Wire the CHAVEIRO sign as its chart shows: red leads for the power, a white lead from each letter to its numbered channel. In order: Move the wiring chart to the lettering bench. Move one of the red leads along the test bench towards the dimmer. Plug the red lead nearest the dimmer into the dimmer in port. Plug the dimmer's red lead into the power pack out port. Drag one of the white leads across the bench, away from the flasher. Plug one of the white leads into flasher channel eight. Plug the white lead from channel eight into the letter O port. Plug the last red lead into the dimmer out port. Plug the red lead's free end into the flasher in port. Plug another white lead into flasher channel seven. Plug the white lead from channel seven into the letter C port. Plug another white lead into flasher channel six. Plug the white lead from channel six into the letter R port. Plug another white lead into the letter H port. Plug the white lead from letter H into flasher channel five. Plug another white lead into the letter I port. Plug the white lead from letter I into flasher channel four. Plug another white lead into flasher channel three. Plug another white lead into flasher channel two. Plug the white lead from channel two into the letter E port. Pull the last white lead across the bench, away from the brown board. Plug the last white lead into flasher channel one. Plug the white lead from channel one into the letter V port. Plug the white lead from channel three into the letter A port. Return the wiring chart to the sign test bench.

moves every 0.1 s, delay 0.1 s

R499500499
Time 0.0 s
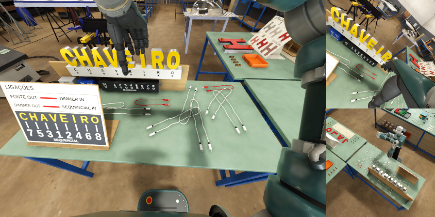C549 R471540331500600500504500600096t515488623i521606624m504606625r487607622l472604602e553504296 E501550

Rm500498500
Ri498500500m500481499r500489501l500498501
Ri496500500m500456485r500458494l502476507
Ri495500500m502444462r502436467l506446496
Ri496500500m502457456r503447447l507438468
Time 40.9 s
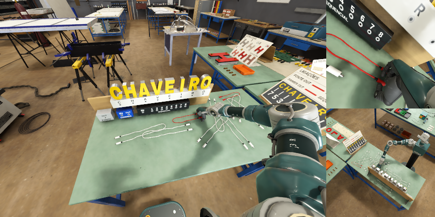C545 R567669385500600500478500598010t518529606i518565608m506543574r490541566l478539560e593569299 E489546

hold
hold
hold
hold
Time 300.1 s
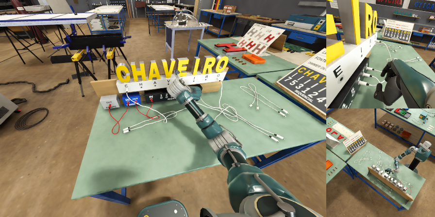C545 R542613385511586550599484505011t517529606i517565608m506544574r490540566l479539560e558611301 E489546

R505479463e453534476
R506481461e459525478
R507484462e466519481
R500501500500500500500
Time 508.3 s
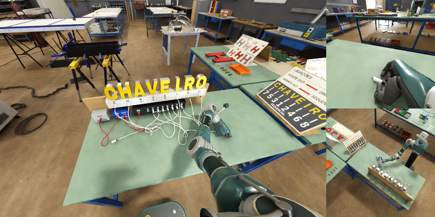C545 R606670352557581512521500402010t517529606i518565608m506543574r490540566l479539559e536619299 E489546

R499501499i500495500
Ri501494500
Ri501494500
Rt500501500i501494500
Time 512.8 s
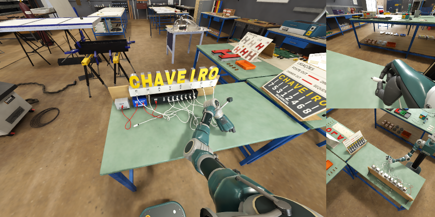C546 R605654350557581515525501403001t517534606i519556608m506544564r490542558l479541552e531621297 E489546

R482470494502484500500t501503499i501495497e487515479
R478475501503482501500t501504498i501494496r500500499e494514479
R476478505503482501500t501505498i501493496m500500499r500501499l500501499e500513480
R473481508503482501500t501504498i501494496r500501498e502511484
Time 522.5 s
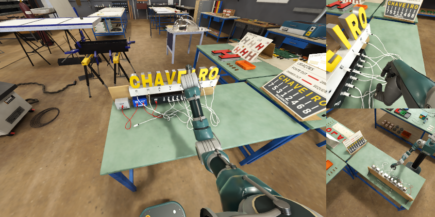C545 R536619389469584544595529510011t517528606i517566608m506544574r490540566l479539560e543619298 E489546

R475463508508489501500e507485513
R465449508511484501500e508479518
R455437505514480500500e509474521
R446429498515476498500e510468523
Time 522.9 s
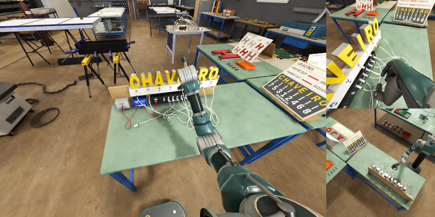C545 R526604393462579548592528528011t517528606i517566608m506544574r490540566l479539560e545613303 E489546

R440426488515473497500e512462524
R437427477515470495500e516458522
R437434465514468493500e517454520
R439445455512468491500e518451517
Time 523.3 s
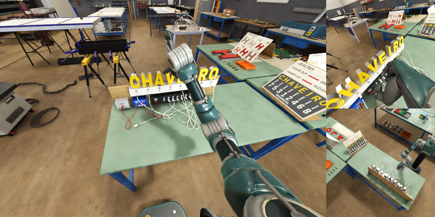C545 R501573389447571547575513565011t517528606i517566608m506544574r490540566l479539560e550597313 E489546

R445459447509468489500e520449513
R454474442506470486500e521448509
R465489440503472485500e522450504
R476502441500475484500e524452499
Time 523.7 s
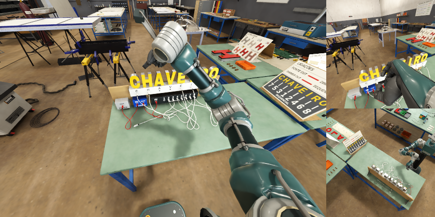C545 R477555369442575531539492592011t517528606i517566608m506544574r490540566l479539560e558575319 E489546

R487511445498478484500
R496516451496482484500
R502519457494485485500
R506518463494489487500
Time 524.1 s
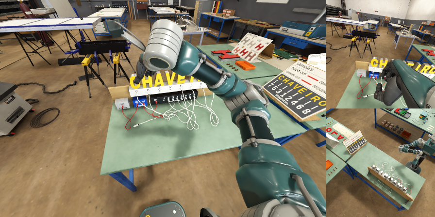C545 R471560346454588513506489599011t517528606i517566608m506544574r490540566l479539560e563563320 E489546

R509516470494492490500
R509513477494494492500
R506510484496496494500
R503505490498498496500
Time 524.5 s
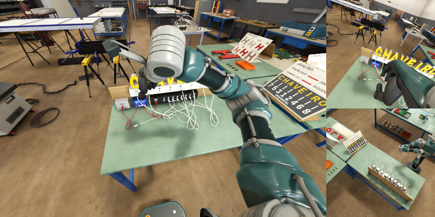C545 R475567332467595499492498600011t517528606i517566608m506544574r490540566l479539560e564563319 E489546

Re529449486
Re537429480
hold
hold
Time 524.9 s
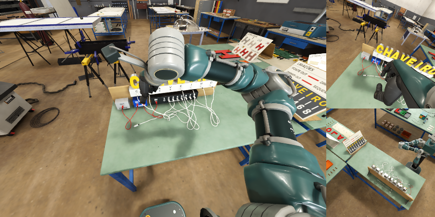C545 R476568330471596498490499599011t517528606i517566608m506544574r490540566l479539560e572546314 E489546

hold
hold
hold
hold
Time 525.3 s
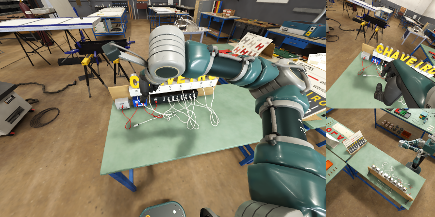C545 R476568330471596497490500599011t517528606i517566608m506544574r490540566l479539560e573544314 E489546

hold
hold
hold
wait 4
B498506499
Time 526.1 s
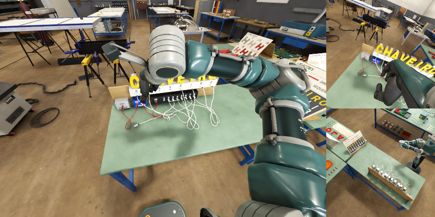C545 R476568330471596497490500599011t517528606i517566608m506544574r490540566l479539560e573544314 E489546

B496515497
R496500497500500500500 B492526494
B489536492
B487545490
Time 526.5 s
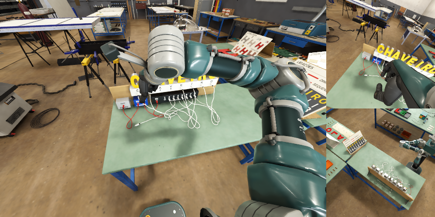C546 R475568330470595497490500599011t517528606i517566608m506544574r490540566l479539560e571544313 E489546

R499499498 B485552488
B484558487
B483562486
B482564486
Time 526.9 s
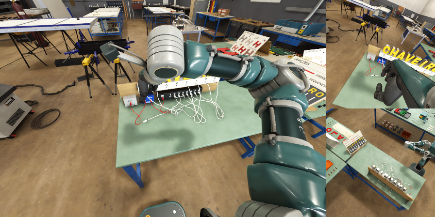C545 R475568330470596497490500599011t517528606i517566608m506544574r490540566l479539560e572544314 E489546

B481565485
B481565485
B482563486
B484558487
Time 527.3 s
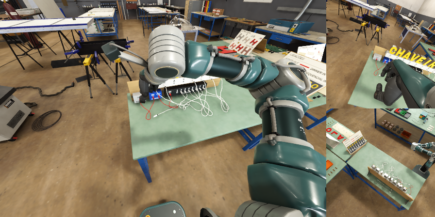C545 R476568330471596497490500599011t517528606i517566608m506544574r490540566l479539560e573544314 E489546

B485553488
B487546490
B489538492
B492528494
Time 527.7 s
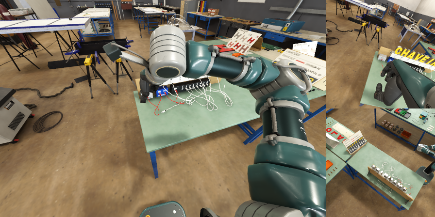C545 R476568331471596497490500600011t517528606i517566608m506544574r490540566l479539560e574545314 E489546

B495518495
B498508498
B500504497
B502506492
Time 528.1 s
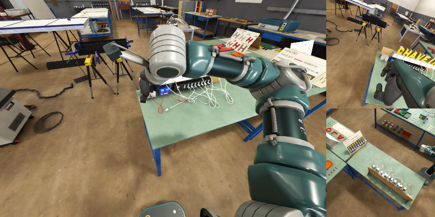C545 R476568331471596497490500599011t517528606i517566608m506544574r490540566l479539560e574545314 E489546

B504513483
B506521476
B508527469
B510533463
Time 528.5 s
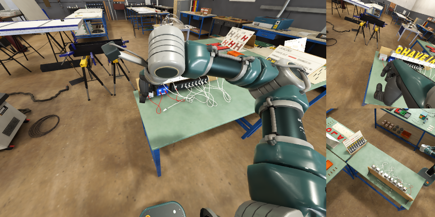C545 R475568330470595497490500599011t517528606i517566608m506544574r490540566l479539560e571544314 E489546

B511538456
B513542450
B515546444
B518551439
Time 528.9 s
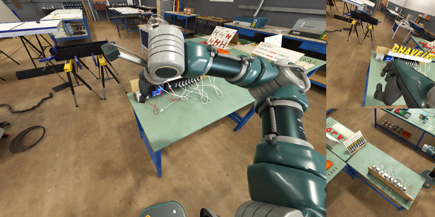C545 R475568330470596497490500599011t517528606i517566608m506544574r490540566l479539560e572544314 E489546

B519556434
B520559429
B522562425
B523564422
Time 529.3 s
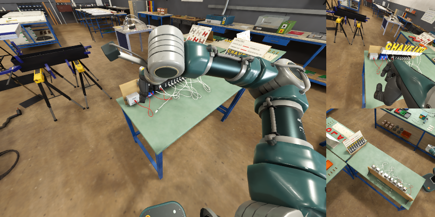C545 R475568330470595497490500599011t517528606i517566608m506544574r490540566l479539560e572544314 E489546

B524566420
B524567419
B525569417
B525569416
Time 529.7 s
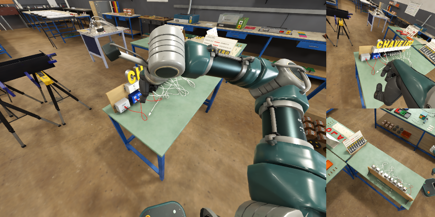C545 R476568331470595497490500599011t517528606i517566608m506544574r490540566l479539560e573544314 E489546

B525569416
B525569417
B525568418
B524566420
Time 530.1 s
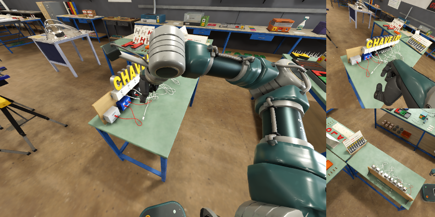C545 R476568331470595497490500599011t517528606i517566608m506544574r490540566l479539560e573544314 E489546

B522564423
B521561427
B520558430
B519554434
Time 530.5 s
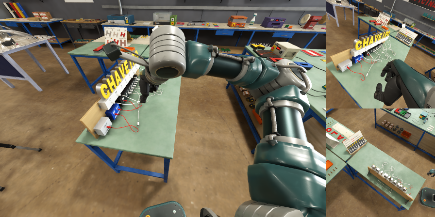C545 R476568331470595497490500599011t517528606i517566608m506544574r490540566l479539560e573545314 E489546

B517551439
B515546445
B513541451
B512536457
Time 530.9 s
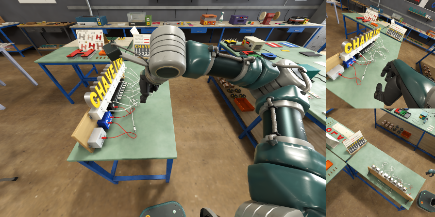C545 R476568330470595497490500599011t517528606i517566608m506544574r490540566l479539560e574545314 E489546

B510531463
B508525470
B505519477
B503513484
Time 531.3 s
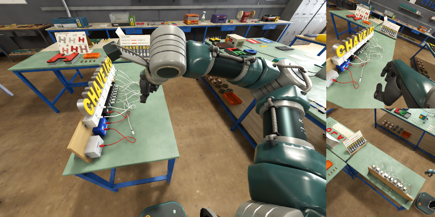C545 R476568330471596497490500599011t517528606i517566608m506544574r490540566l479539560e574544314 E489546

B502507492
B501503498
B499504499
B498509497
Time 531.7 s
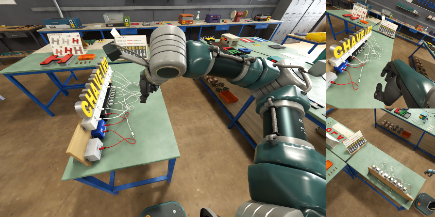C545 R476568330470595497490500599011t517528606i517566608m506544574r490540566l479539560e574544314 E489546

B498515495
B498520494
B498524493
B497528492
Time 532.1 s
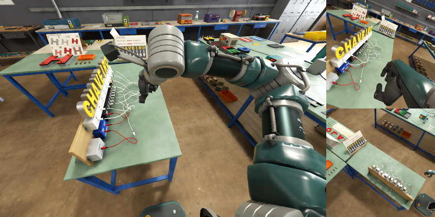C545 R475568330470595497490500599011t517528606i517566608m506544574r490540566l479539560e572544314 E489546

B497532490
B496536488
B496541487
B495545486
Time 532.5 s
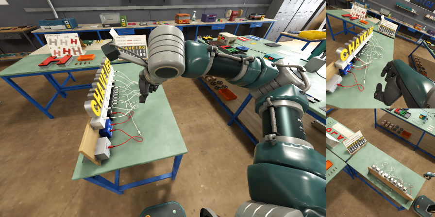C545 R475568330470595497490500599011t517528606i517566608m506544574r490540566l479539560e572544314 E489546

B495548485
B494551484
B494555483
B494559482
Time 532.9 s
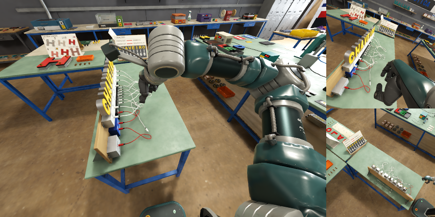C545 R475568330470595497490500599011t517528606i517566608m506544574r490540566l479539560e572544314 E489546

B494561481
B494564481
B494566480
B493568479
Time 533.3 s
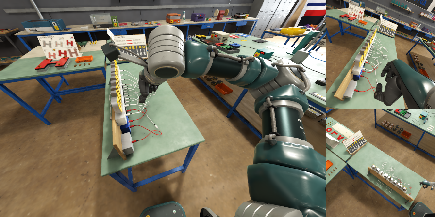C545 R475568330470595497490500599011t517528606i517566608m506544574r490540566l479539560e572544314 E489546

B493569478
B493571478
B493572478
B493573477
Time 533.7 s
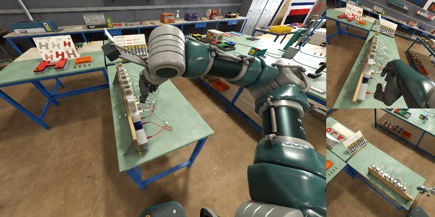C545 R476568330470595497490500599011t517528606i517566608m506544574r490540566l479539560e573544314 E489546

B493574477
B493574477
B493574477
B493573477
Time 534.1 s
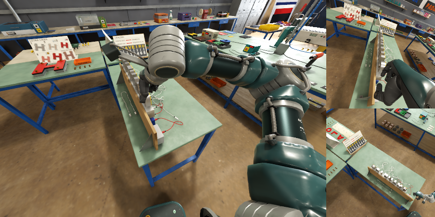C545 R476568330470595497490500599011t517528606i517566608m506544574r490540566l479539560e573544314 E489546

B493572478
B493571478
B493570478
B493569479
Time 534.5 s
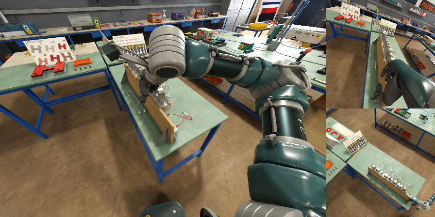C545 R476568330470595497490500599011t517528606i517566608m506544574r490540566l479539560e573544314 E489546

B493566480
B494564480
B494561481
B494559482
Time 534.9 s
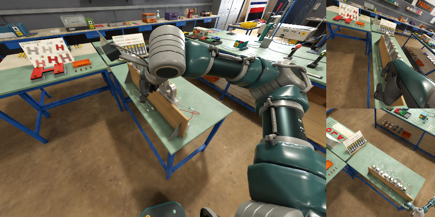C545 R476568330471596497490500599011t517528606i517566608m506544574r490540566l479539560e573544314 E489546

B494556483
B495553483
B495549484
B495545486
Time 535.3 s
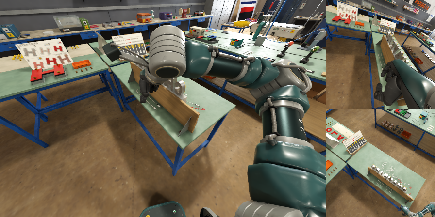C545 R476568330470596497490500599011t517528606i517566608m506544574r490540566l479539560e573544314 E489546

B495541488
B496537489
B497533489
B497529491
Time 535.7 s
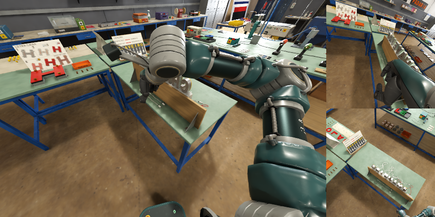C545 R476568330470595497490500599011t517528606i517566608m506544574r490540566l479539560e574544314 E489546

B497524492
B498519494
B499515495
B499510497
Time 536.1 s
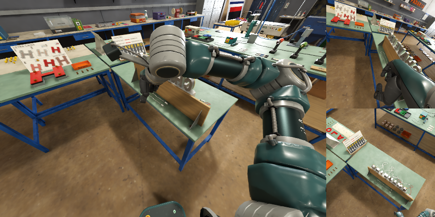C545 R476568330471596497490500599011t517528606i517566608m506544574r490540566l479539560e574544314 E489546

B499505499
B500502499
B504504496
B509508491
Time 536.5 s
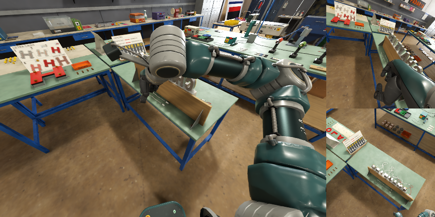C545 R476568330470595497490500599011t517528606i517566608m506544574r490540566l479539560e573544314 E489546

B513512485
B518516481
B522520476
B527524472
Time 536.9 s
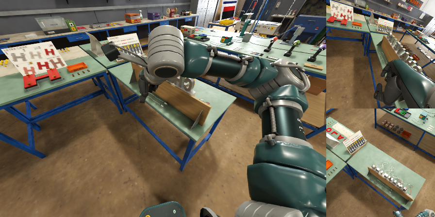C545 R475568331470596497490500599011t517528606i517566608m506544574r490540566l479539560e572544314 E489546

B530527468
B534530464
B538533460
B542535456
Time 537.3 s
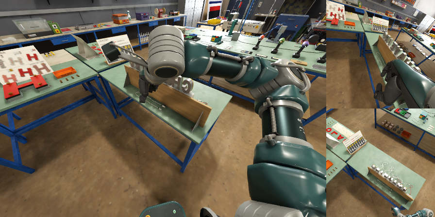C545 R475568331470595497490500599011t517528606i517566608m506544574r490540566l479539560e572544314 E489546

B544537453
B547540450
B550542448
B552544446
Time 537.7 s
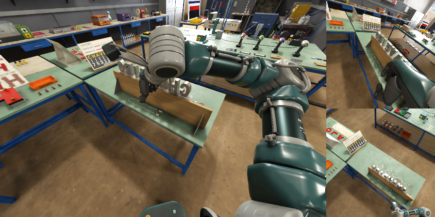C545 R476568331470595497490500599011t517528606i517566608m506544574r490540566l479539560e573544314 E489546

B554545444
B555546442
B556547441
B557547441
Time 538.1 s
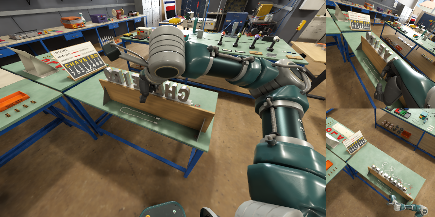C545 R476568331471596497490500599011t517528606i517566608m506544574r490540566l479539560e573544314 E489546

B557547440
B557547440
B556547441
B555546442
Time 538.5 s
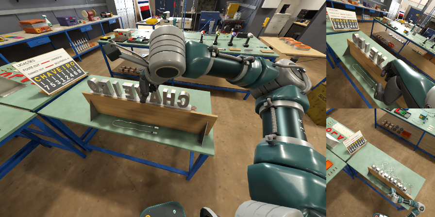C545 R476568330470595497490500599011t517528606i517566608m506544574r490540566l479539560e573544314 E489546

B554545444
B552544446
B550542448
B547540450
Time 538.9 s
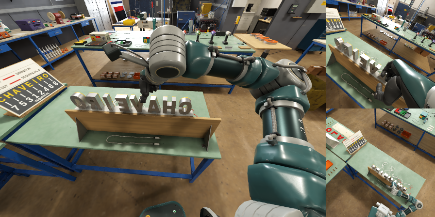C545 R476568330470595497490500599011t517528606i517566608m506544574r490540566l479539560e573544314 E489546

B545538452
B542536456
B538533460
B534530464
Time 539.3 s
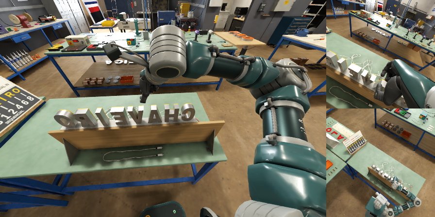C545 R476568330470595497490500599011t517528606i517566608m506544574r490540566l479539560e574544314 E489546

B530527467
B526524471
B522520476
B518516481
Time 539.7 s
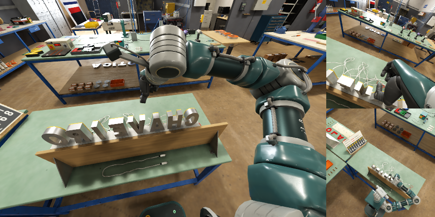C545 R476568330470595497490500599011t517528606i517566608m506544574r490540566l479539560e574544313 E489546

B514512485
B509508490
B504504495
hold
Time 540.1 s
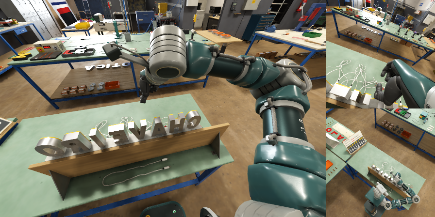C546 R476568330470595497490500599011t517528606i517566608m506544574r490540566l479539560e574544313 E489546

hold
hold
hold
hold
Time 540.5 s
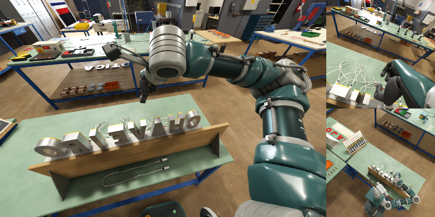C545 R476568330470595497490500599011t517528606i517566608m506544574r490540566l479539560e573544314 E489546

hold
hold
R499499498
R499495499e501497499
R499489499e501491499
